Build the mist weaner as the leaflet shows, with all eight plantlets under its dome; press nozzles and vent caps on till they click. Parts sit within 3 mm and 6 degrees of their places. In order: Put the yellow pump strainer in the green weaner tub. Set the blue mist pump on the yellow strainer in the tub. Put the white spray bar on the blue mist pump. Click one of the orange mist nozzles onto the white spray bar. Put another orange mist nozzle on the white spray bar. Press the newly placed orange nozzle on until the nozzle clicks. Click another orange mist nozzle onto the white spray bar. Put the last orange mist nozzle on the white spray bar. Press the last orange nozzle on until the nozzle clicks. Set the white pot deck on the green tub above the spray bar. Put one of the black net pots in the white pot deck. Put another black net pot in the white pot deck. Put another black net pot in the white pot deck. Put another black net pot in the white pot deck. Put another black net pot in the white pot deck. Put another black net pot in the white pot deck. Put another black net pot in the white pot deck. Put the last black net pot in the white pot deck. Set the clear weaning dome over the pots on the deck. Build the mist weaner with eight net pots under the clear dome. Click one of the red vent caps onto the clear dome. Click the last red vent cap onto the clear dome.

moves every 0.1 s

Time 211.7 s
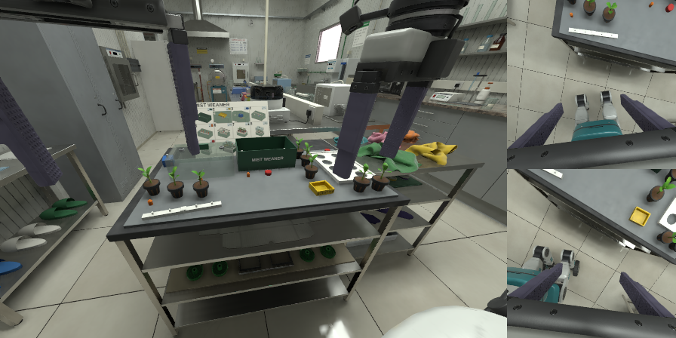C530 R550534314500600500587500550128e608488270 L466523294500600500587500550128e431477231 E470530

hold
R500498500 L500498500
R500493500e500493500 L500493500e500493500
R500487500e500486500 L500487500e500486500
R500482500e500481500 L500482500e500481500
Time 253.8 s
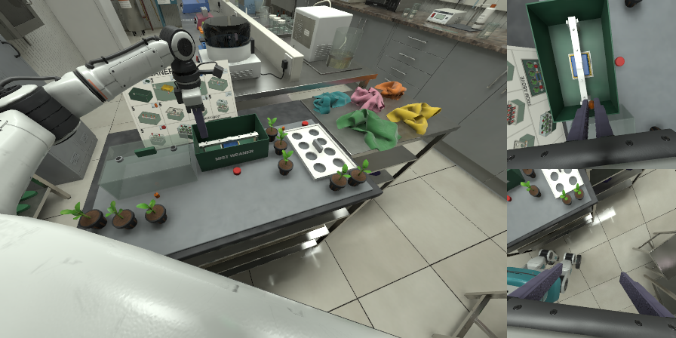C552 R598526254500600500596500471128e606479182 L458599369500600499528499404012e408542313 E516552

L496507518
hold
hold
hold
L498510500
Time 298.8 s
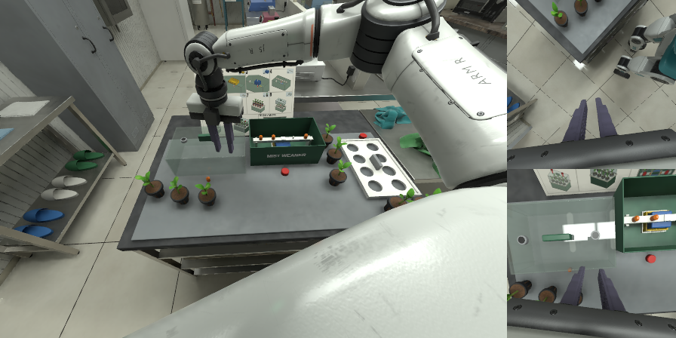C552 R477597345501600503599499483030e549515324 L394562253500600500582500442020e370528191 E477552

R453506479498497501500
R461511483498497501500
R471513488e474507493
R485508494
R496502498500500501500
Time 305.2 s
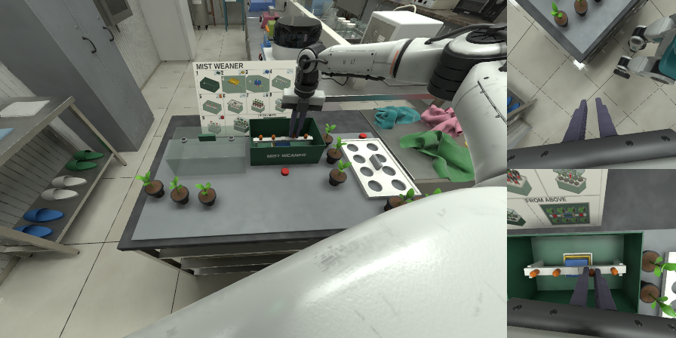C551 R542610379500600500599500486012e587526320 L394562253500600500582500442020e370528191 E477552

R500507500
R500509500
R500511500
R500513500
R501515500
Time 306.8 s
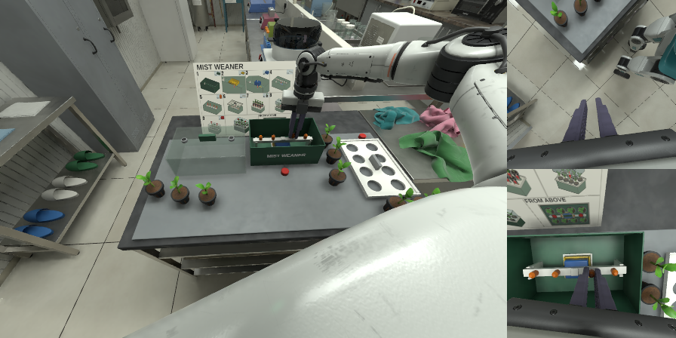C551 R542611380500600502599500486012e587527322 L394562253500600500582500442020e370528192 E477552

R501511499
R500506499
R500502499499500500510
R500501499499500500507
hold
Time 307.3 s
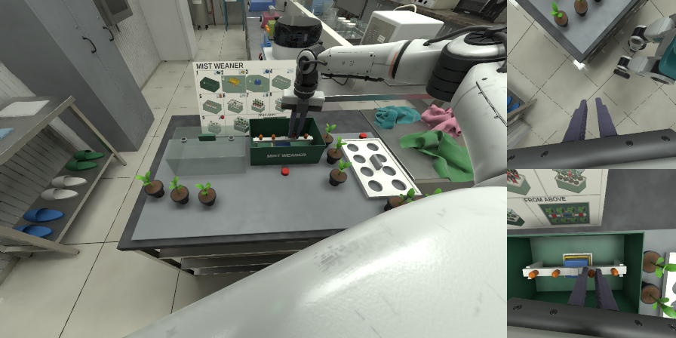C552 R542611379500600500599500486022e587526320 L394561253500600500582500442020e370528191 E477552

hold
R500499500
R500495500
R500491500
R500489500
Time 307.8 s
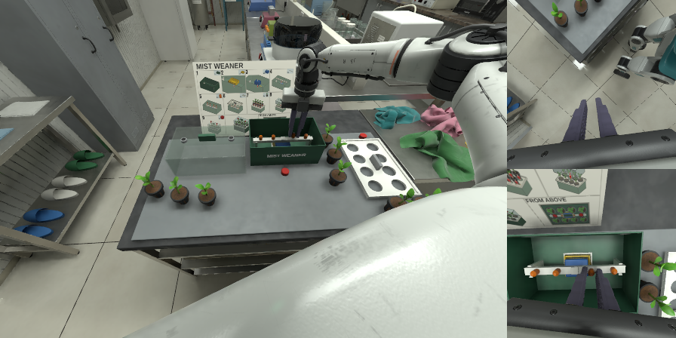C552 R542609379500600500599500486019e587526320 L394562253500600500582500442020e370528191 E477552

R500489500
R500494500
hold
hold
R500500500500500500490
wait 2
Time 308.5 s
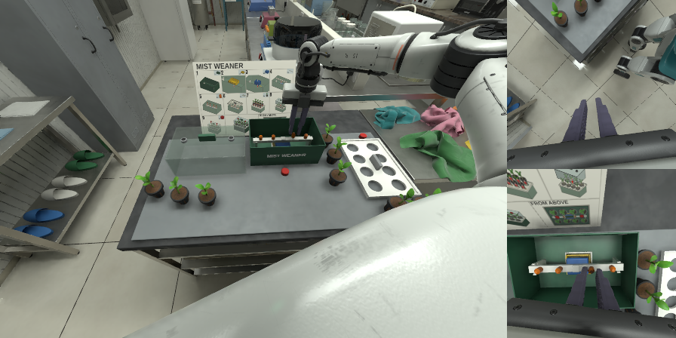C552 R542606379500600500599500486019e587524320 L394562253500600500582500442020e370528191 E477552

hold
hold
hold
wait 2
R500502500
R500504500
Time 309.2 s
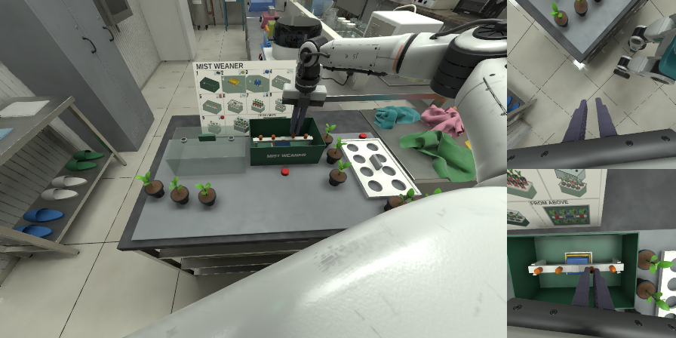C552 R542606379500600500599500486008e587525320 L394562253500600500582500442020e370528191 E477552

R500505500
R500504500
R500504500500500500497
R500505500
R501506499
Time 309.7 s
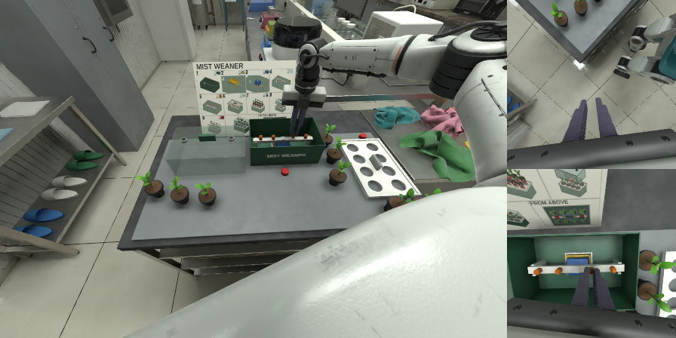C551 R542607379500600501599500486009e587525320 L394562253500600500582500442020e370528191 E477552

R501507499500500500508
R501509499
R502511499
R502512499
R502512499
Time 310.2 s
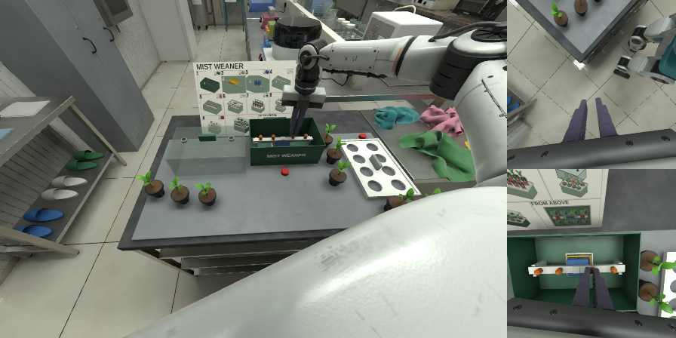C551 R542607379499600501599501486007e588525321 L394562253500600500582500442020e370528191 E477552

R502512499
R502513499
R503515499
R503516499
R503517499
R503518499
R503519499
R503520499
R503522499
hold
R503523499
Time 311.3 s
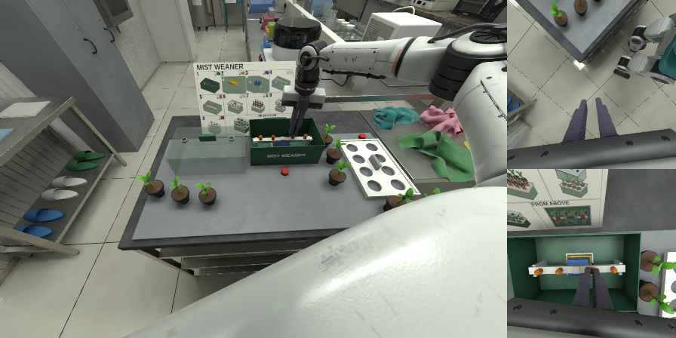C551 R542607380499600502599502486007e588526321 L394562253500600500582500442020e370528192 E477552

hold
hold
R503518498
R503513498498500498513
R503507499
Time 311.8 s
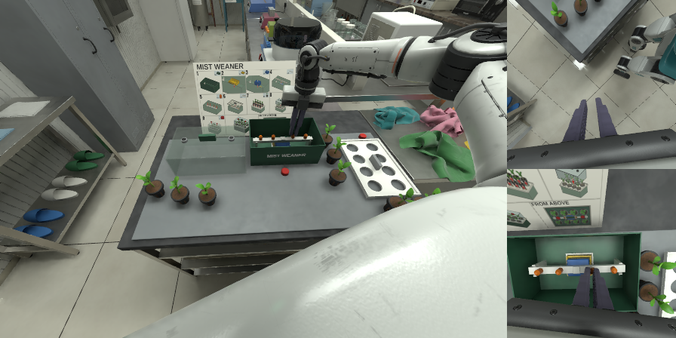C551 R542607379499600502599501485007e588525321 L394562253500600500582500442020e370528191 E477552

R503502499e498495500
R502501499e499497500
R501501499e500500500
Re500500500
hold
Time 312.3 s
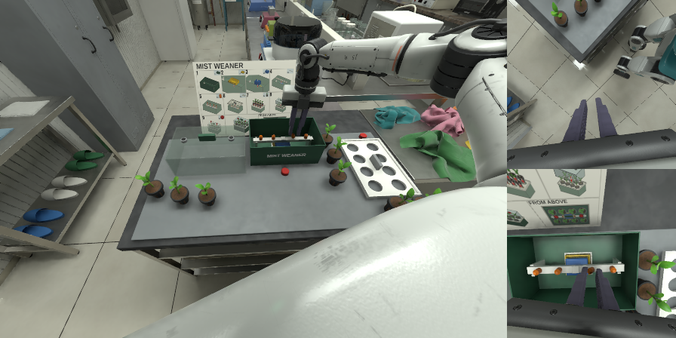C551 R542607379500600500599500485020e587524320 L394561253500600500582500442020e370528191 E477552

R500500500
hold
hold
hold
R500500500500500500508
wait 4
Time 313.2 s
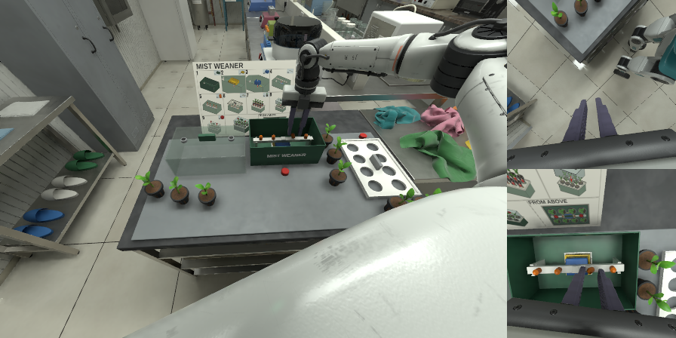C552 R542607378500600500599500486028e587524320 L394562253500600500582500442020e370528191 E477552

hold
R500502500
R500505500
R500507500
R500508500
R500506500
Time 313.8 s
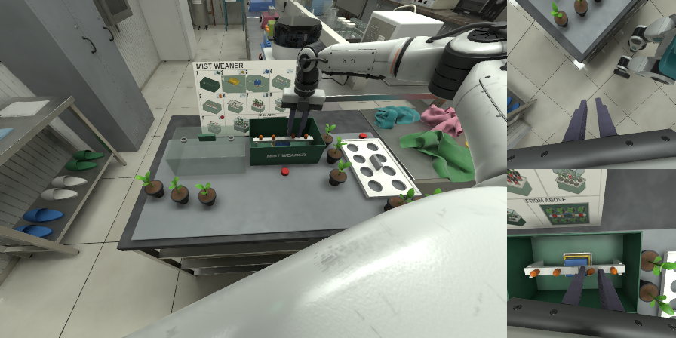C552 R542610378500600500599500486028e587525320 L394562253500600500582500442020e370528191 E477552

R500503500
hold
R500500500500500500472
hold
hold
hold
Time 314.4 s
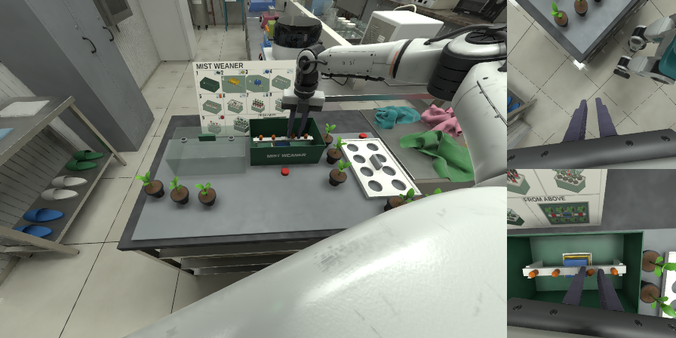C552 R542610378500600500599500486016e587526320 L394562253500600500582500442020e370528191 E477552

hold
R500501500
hold
hold
R500500500501500500500
R500499500502500500500
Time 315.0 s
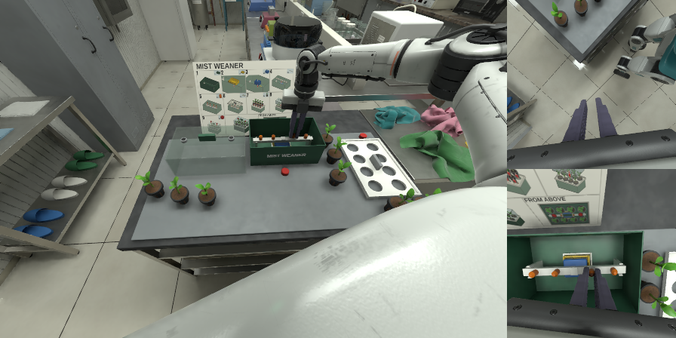C552 R542610378500600501599500486012e587526320 L394562253500600500582500442020e370528191 E477552

R500498500502500500500
R500497500502500500500
R501498500502500500500
R500498500502500499500
hold
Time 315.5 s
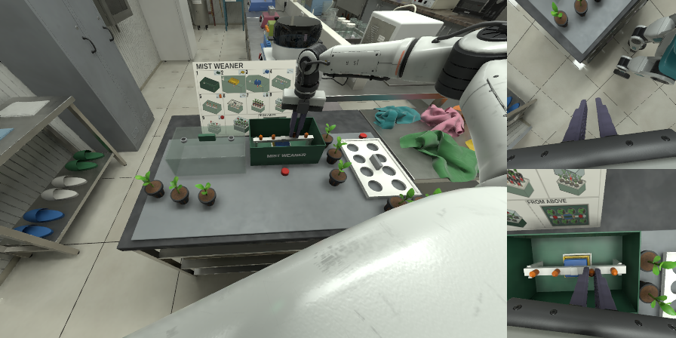C552 R542609378501600505599500486012e589525319 L394562253500600500582500442020e370528191 E477552

hold
hold
R500503500
R500507500
R501508500
R500506500
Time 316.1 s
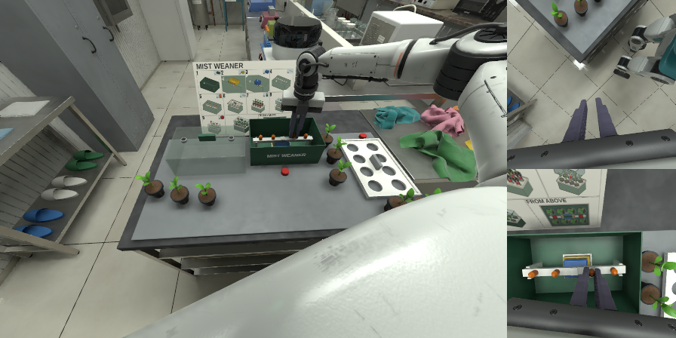C551 R542610379501600505599500486012e589525320 L394562253500600500582500442020e370528191 E477552

R501507500
R501508500
R501509500
R501510500
hold
R501511500
R501512500
R501513500
R501514500
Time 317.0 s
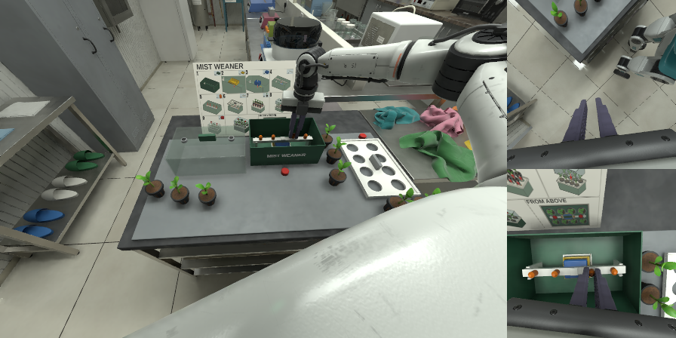C551 R542611379501600506599500486012e589526320 L394562253500600500582500442020e370528191 E477552

R501514500
R501515500
hold
R501516500
R501517500
hold
R501518500
R501519499
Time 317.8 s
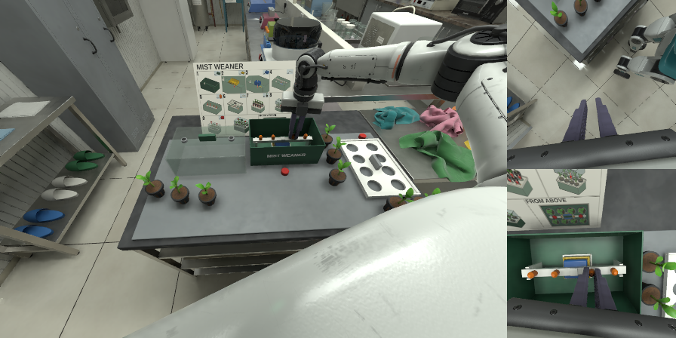C551 R542612379501600506599500485012e588526321 L394562253500600500582500442020e370528191 E477552

hold
R501516500
hold
hold
R501508500
R501502500
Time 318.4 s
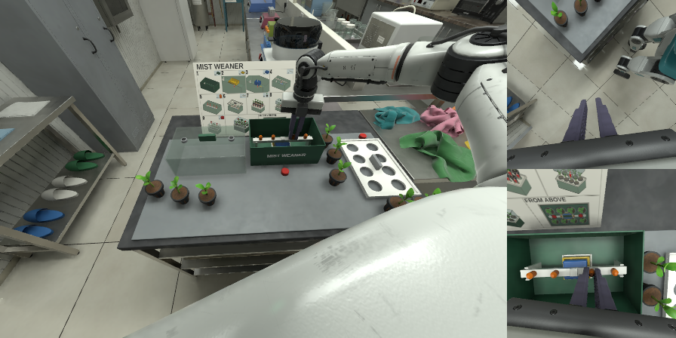C551 R542612379501600505599499485012e588526320 L394562253500600500582500442020e370528191 E477552

R501500500
R501499500500500500510
R500499500500500500508
hold
hold
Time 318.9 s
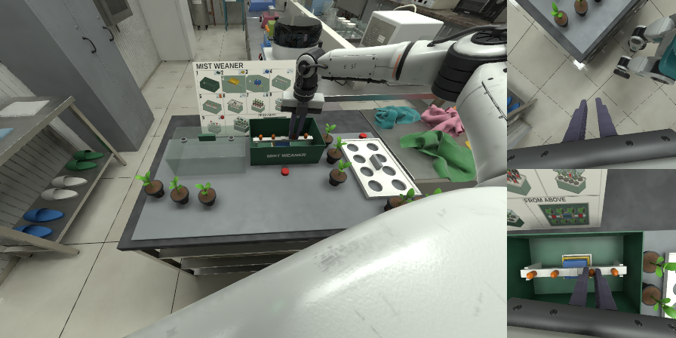C552 R542611379501600505599499485020e588526320 L394561253500600500582500442020e370528191 E477552

hold
hold
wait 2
R503487499500503500500
R506475498500506500500
R510474497501511500500
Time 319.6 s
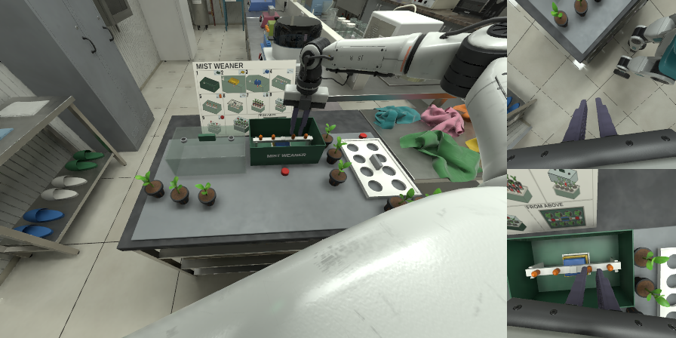C552 R544604378502600505598500479020e590524319 L394562253500600500582500442020e370528191 E477552

R515480496501516500508e513488492
R518485495500518500500
R518488495500519500500
R517491495501518500500
R517492496501518499500
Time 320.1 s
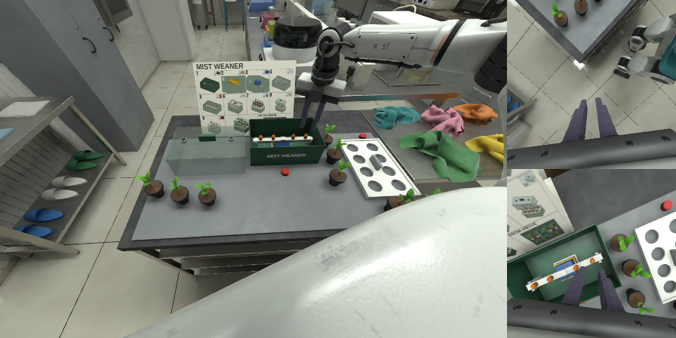C552 R553597375504600506585500447028e598520314 L394562253500600500582500442020e370528190 E477552

R517494496500518499500
R517496495500518500500
R518497495500519500500
R518496495500519499500
R517496495500518499500
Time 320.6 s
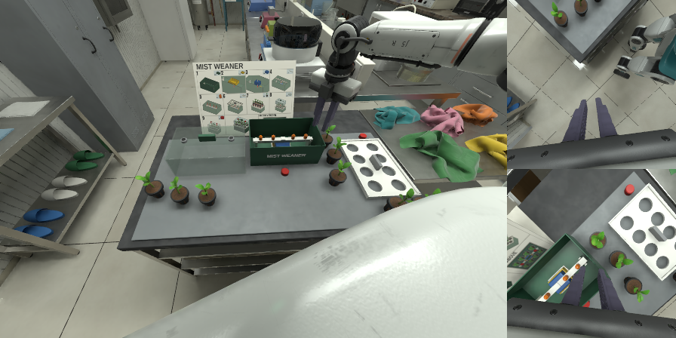C552 R563595373507600505561500421028e603520310 L394562253500600500582500442020e370528190 E477552

R516497495501518499500
R517498495501518499500
R518498495500518499500
R517499495500518499500e507497493
R517500495500518499500
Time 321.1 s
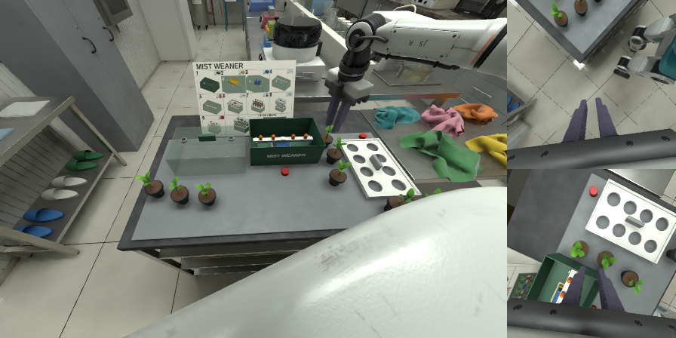C552 R572594370509600503530500405028e608520306 L394562253500600500582500442020e370528190 E477552

R517499495500518499500
R518500495500518499500
R517500495500518500500
R517500494500518499500
R517500494500518499500
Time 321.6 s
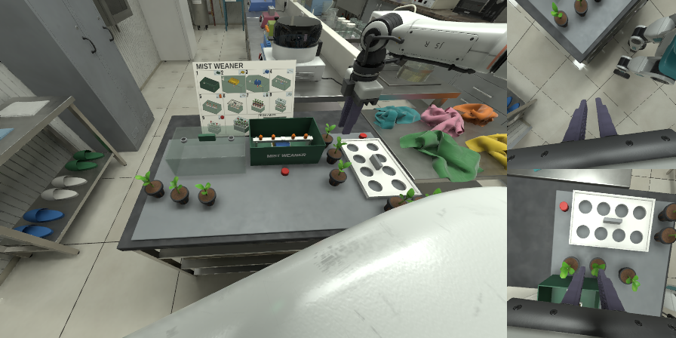C552 R582593366511599499495500400028e612521303 L394562253500600500582500442020e370528191 E477552

R516500495500518499500
R517500495500519499500
R517500495500519499500
R517500495500518499500
R517500495500518499500
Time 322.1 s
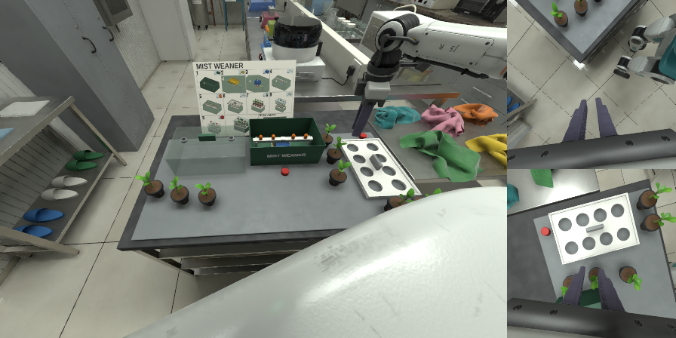C552 R591593363512599495460500408028e616523300 L394562253500600500582500442020e370528191 E477552

R516500495500518499500
R516500494499518500500
R517503494499518500500
R517506494499518499500
R517508494499518499500
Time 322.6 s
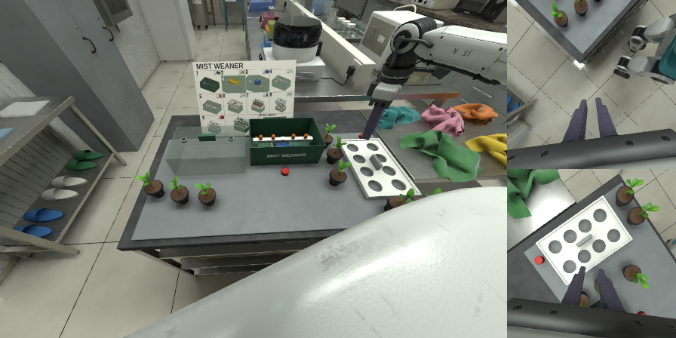C552 R600595360510599490431500427028e619525296 L394562253500600500582500442020e370528191 E477552

R516509495500518499500
R516511495500518499500
R516512495499518499500e503502496
R516511495499518500500
R516510495500518500500
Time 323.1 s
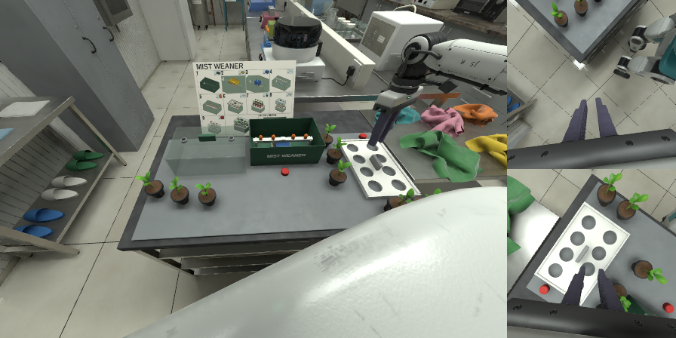C552 R609601357507599486410500456028e621527294 L394562253500600500582500442020e370528190 E477552

R516511494499519499500
R516511495499518499500
R516512495500518500500
R516511495500518500500
R513509496499515500500
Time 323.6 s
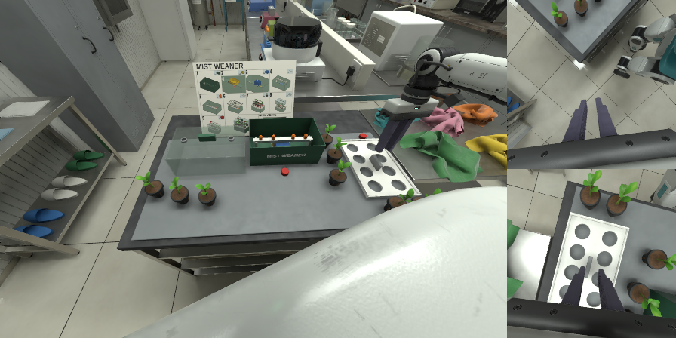C551 R618607354502599483401500489028e623530291 L394562253500600500582500442020e370528190 E477552

R509507497499511500500
R505503498500506500500
R502501499
hold
hold
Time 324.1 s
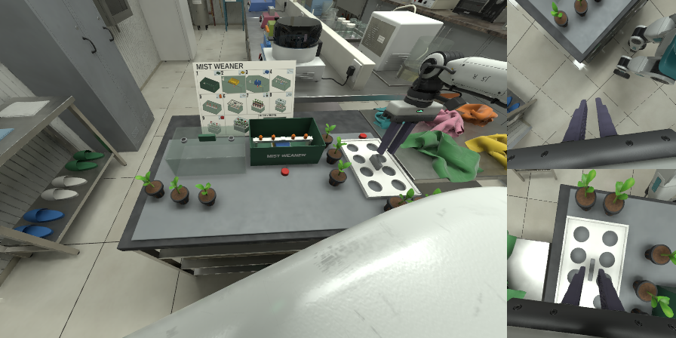C552 R620609353500598483400500497028e623531291 L394562253500600500582500442020e370528190 E477552

R499510501
R499520501
R499527500
R499529500500500500492
R500524500
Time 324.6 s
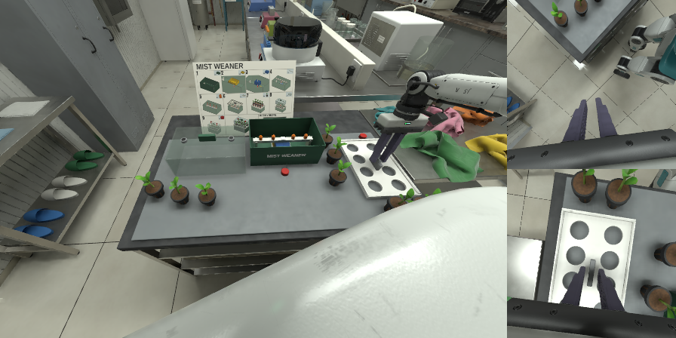C552 R619621353500598482400500497028e622532293 L394562253500600500582500442020e370528190 E477552

R500515500
R500507501
R500502500500500500492
R500500500500500500492
R500500500501500500493
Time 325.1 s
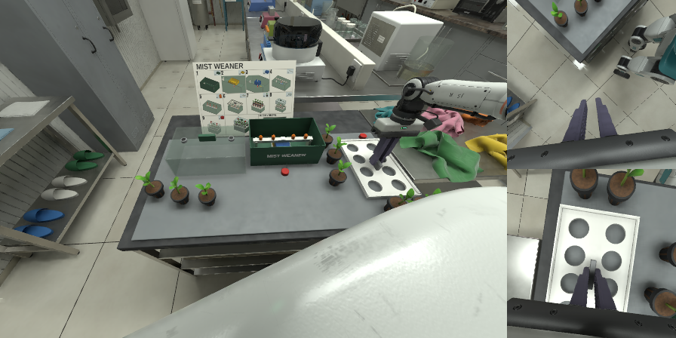C552 R619624353500598482400500497012e621532295 L394562253500600500582500442020e370528190 E477552

R500500500501500500495
hold
R500500500500500500500
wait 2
R500486500
R499471500
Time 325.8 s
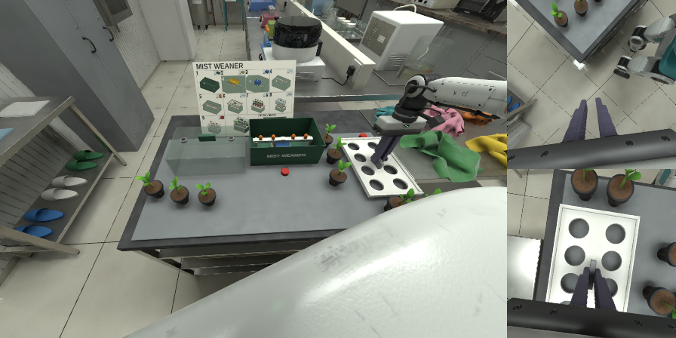C552 R619620353501599483400500497012e621532293 L394562253500600500582500442020e370528190 E477552

R498456501500499500500
R496448501500498500500
R493445502500497500500
R489449502499494500500
R480463505499489500500
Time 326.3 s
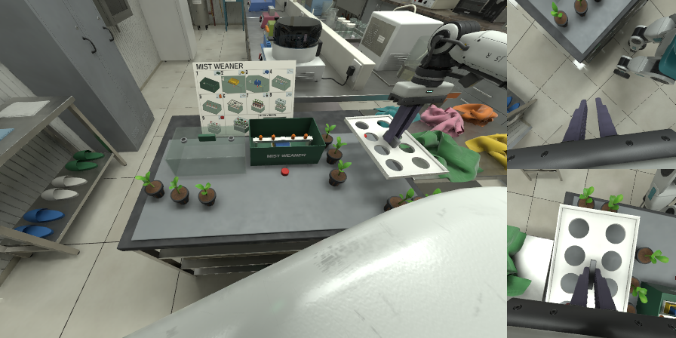C552 R615593355502599483401500489012e623529291 L394562253500600500582500442020e370528190 E477552

R470478508500485500500
R465489509500482500500
R464494509500481500500 L500500500
R464496509500482500500
R464496510500482500500
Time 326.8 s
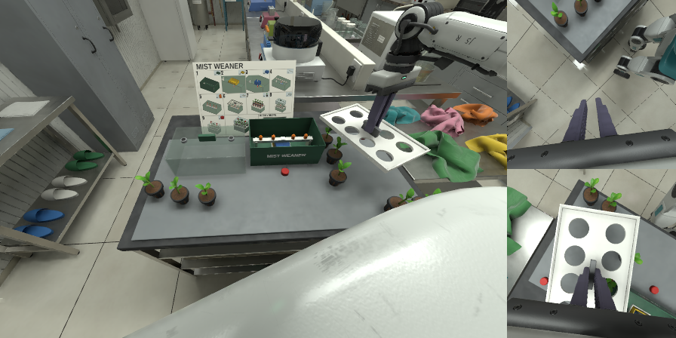C552 R596588360508598484410500456012e617525299 L394562253500600500582500442020e370528190 E477552

R465496510500482500500
R465496509500482500500
R464496509500481501500
R464496510500481501500
R465496510500482500500
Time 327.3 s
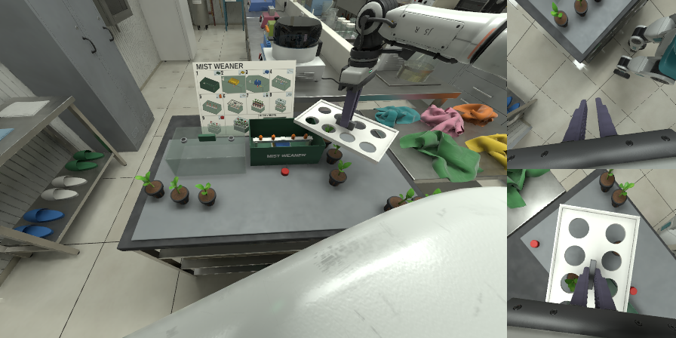C552 R577587366513598488432500427012e607521308 L394562253500600500582500442020e370528190 E477552

R464496510500482500500e477490514
R464496509500482500500
R465495510501482500500
R464496510500482500500
R464496510500482500500
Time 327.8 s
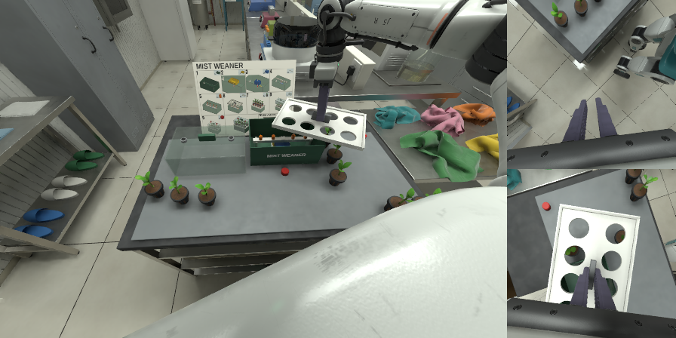C552 R557585371517598493461500408012e593517316 L394561253500600500582500442020e370528191 E477552

R464496510500482501500
R464496510501481501500
R464496510501482500500
R465495509500483500500
R470496508500485500500
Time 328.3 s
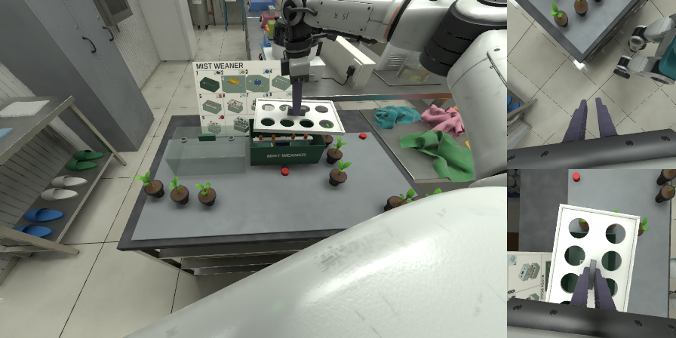C552 R538583377517599499495500400012e578516322 L394562253500600500582500442020e370528191 E477552

R478497506500488500500
R488498503500494500500
hold
R500499500501500500500
hold
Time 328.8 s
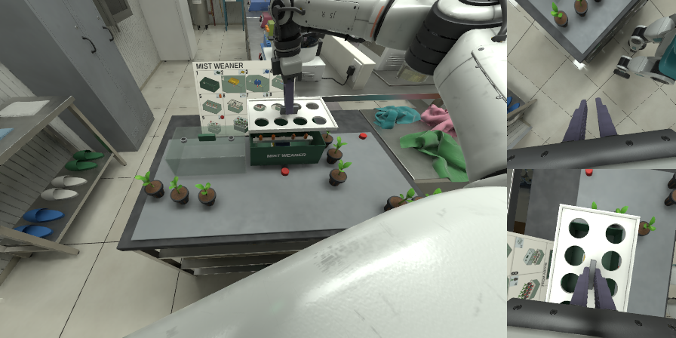C552 R533582378517598501503500400012e573516323 L394561253500600500582500442020e370528191 E477552

R501499500500500500500
hold
R500501500
R499508500
R498517500
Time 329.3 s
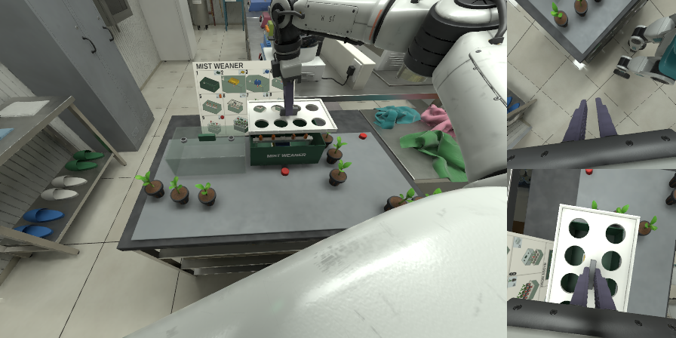C552 R533585378517598501503500400012e573517323 L394562253500600500582500442020e370528191 E477552

R499525499
R499529499
R500526500
R500519500
R500511500
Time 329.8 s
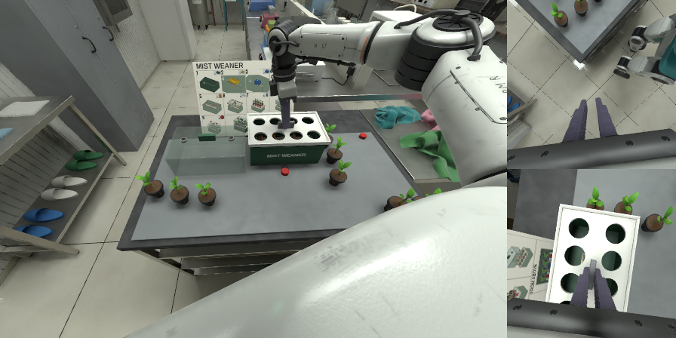C552 R533598378517598500503500400012e573523324 L394561253500600500582500442020e370528190 E477552

R500507500
R500503500
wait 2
R500500500500500500510
R500499500500500500506
hold
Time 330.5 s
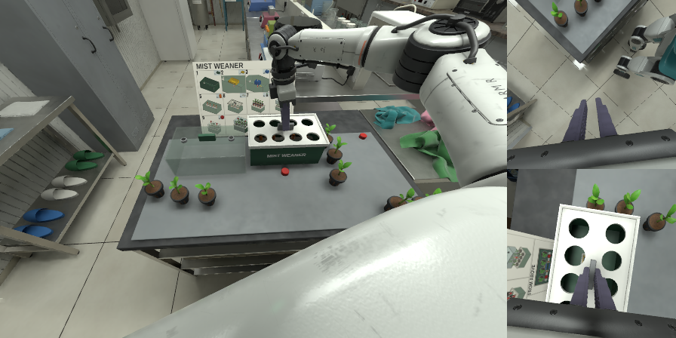C552 R533600378517598500503500400018e573524324 L394562253500600500582500442020e370528191 E477552

hold
hold
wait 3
R500488500
R504475500500499501540
R518472502500494502540e518485494
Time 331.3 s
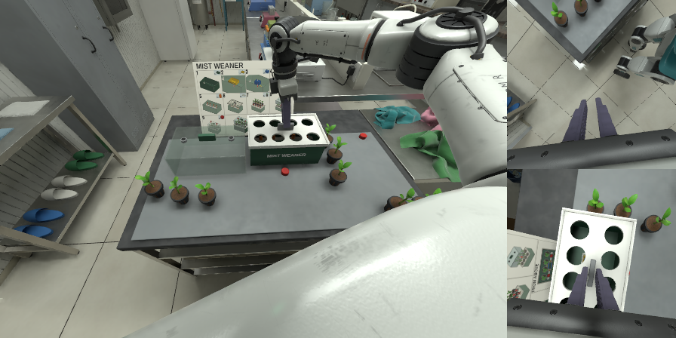C552 R533594378517599501504500400018e574522324 L394562253500600500582500442020e370528191 E477552

R533477504499489503540
R543488506499486505540
R548499506499484505540
R549507506499484505537
R548511506498484505500
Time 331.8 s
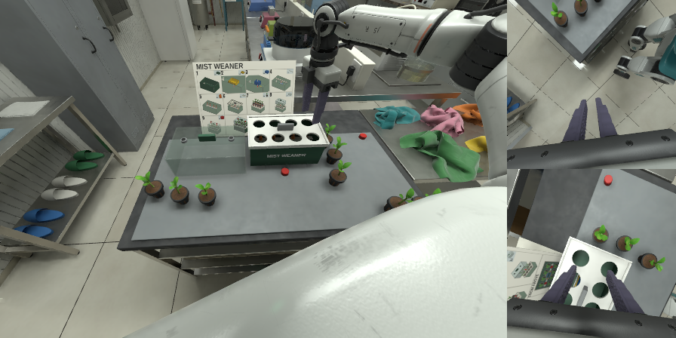C552 R556590381508600503530500405071e593521317 L394562253500600500582500442020e370528190 E477552

R548514506498484504500
R546515505498485504500
R538515504498488503500
R526513503499491502500
R513508502
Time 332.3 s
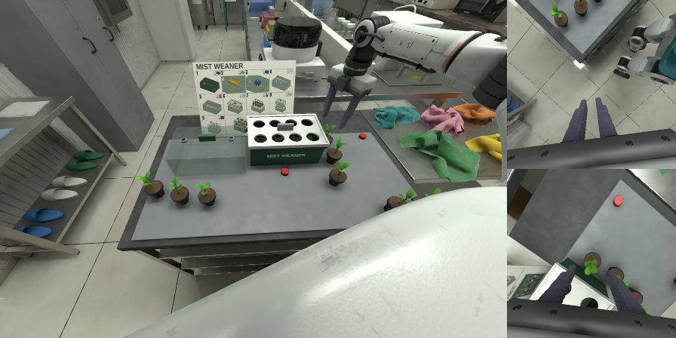C552 R578597383500600500552500415071e603527312 L394562253500600500582500442020e370528190 E477552

R504502501500499500500
R500500500
hold
R500502500
R499509500
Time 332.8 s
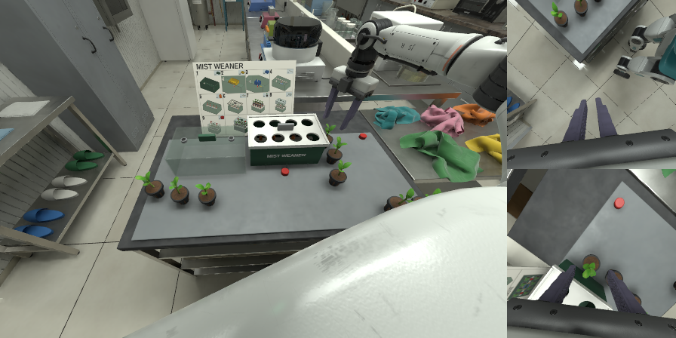C552 R579598383500600500553500415071e603527312 L394562253500600500582500442020e370528191 E477552

R498518499
R498526499
R499531499
R499531500500500500500e496507503
R499528500500500500497
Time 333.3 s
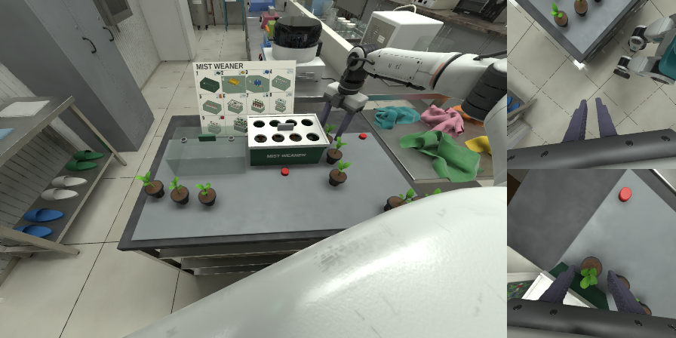C552 R578613383500600500553500415071e602532313 L394562253500600500582500442020e370528190 E477552

R499520500
R500513500500500500496
R500506501500500500497
hold
R500500500500500500497
